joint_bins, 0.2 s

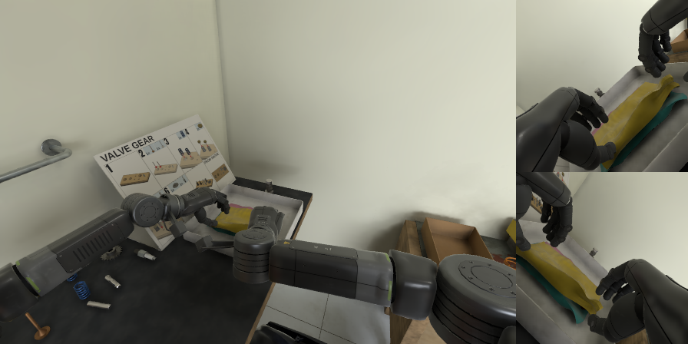R joints 89 4 -92 85 16 -82 89, 628 82 66, 47 -3 -88, 88 1 47, 30, tips 15 24 124, 21 69 125, 4 69 125, -13 70 121, -28 71 109. L joints 73 49 -63 82 87 -29 -17, 680 214 67, 39 -28 -88, -71 52 -48, 29, tips 15 -25 124, 21 -69 125, 4 -69 125, -13 -70 122, -28 -72 109. Torso joints 193. Base. Head 9 20. Camera 164 16 504, 87 14 -48, 15 -99 -2

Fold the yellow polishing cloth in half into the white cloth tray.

134 128 131 129 139 127 126 79 128 128 128 128 128 128 128 128 128 128 128 128 128 128 128 135 129 127 131 125 118 137 79 128 128 128 128 128 128 128 128 128 128 128 128 128 128 128 127 128 128 128 128 128
